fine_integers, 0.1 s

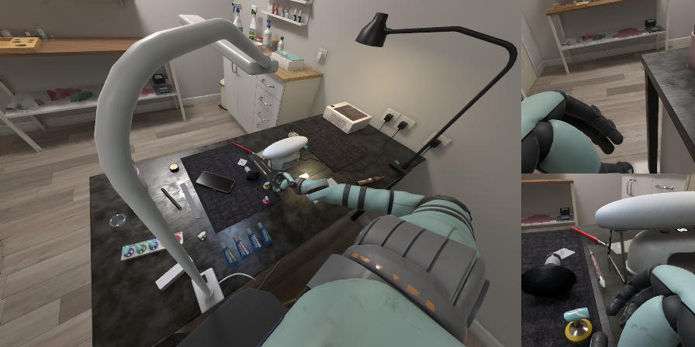R 411 -426 19, 47 54 -70, 75 -66 0, 11, tips 14 23 90, 15 56 91, 5 36 62. L 418 311 117, 10 -56 -82, -99 -17 0, 17, tips 13 -24 104, 20 -54 105, 6 -54 106. Base. Head -40 41. Camera 141 -56 579, 46 -49 -74, -64 -76 11
41113,-42577,1919,-24006,-10920,-10047,1082,1409,2277,9032,1452,5589,9146,511,3649,6209,41791,31057,11700,20483,-17225,6395,1716,1261,-2438,10406,1962,-5399,10502,589,-5429,10570,0,0,0,-7064,7110

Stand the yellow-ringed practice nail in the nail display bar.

42243,-41395,1139,-24012,-10914,-10033,1072,1407,2270,9033,1450,5592,9140,509,3652,6223,41831,31067,11693,20473,-17217,6409,1738,1256,-2423,10408,1960,-5395,10504,588,-5498,10507,-1,-1,-3,-7034,7108
